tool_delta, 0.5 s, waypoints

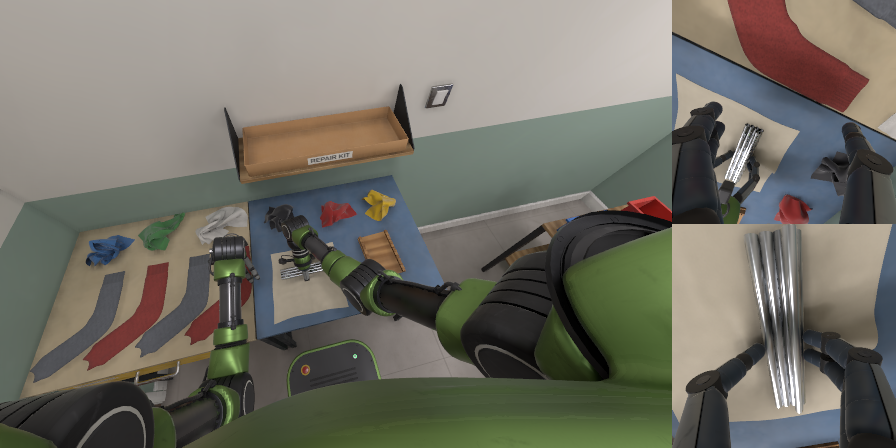R -122 929 361, -1 100 6, -23 -6 97, 41, tips 0 -30 145, 12 29 147, -12 29 147. L -325 817 343, 0 100 0, -56 0 83, 126, tips 0 75 145, 12 -74 147, -12 -74 147. Base. Camera 1730, 0 85 52, 100 0 0

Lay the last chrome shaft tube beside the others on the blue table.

R500498497487500500498t500501500i500499500m500499500 L500500500 B500500500
